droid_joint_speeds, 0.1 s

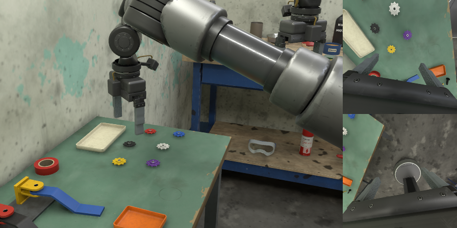R joints 137 -8 -110 87 -64 48 -172, 454 46 266, 0 0 -100, 0 -100 0, 110. L joints 118 37 -130 69 -78 28 33, 600 449 138, 1 1 -100, -99 -11 -1, 110. Torso joints 623. Camera -227 740 523, 82 -41 -39, -44 -90 1

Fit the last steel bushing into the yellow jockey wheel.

[0.00, 0.02, 0.01, 0.02, 0.00, -0.01, 0.01, 0.00, 0.14, 0.01, -0.10, 0.17, 0.04, 0.05, 0.11, 0.00, 0.000]
